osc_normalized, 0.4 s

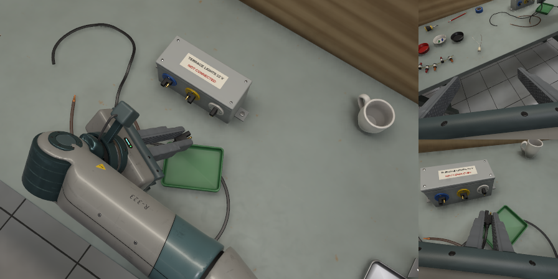R 479 -629 885, 27 -65 -71, -93 -36 -2, 16. L 562 66 1031, 34 -68 -65, -90 -45 -1, 128. Camera 246 -586 1564, 31 -13 -94, -21 -98 7

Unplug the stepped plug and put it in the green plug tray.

[-0.177, -0.077, -0.098, 0.081, 0.021, -0.446, 1.00, 0.000, 0.001, 0.000, 0.000, 0.000, 0.000, -1.00]
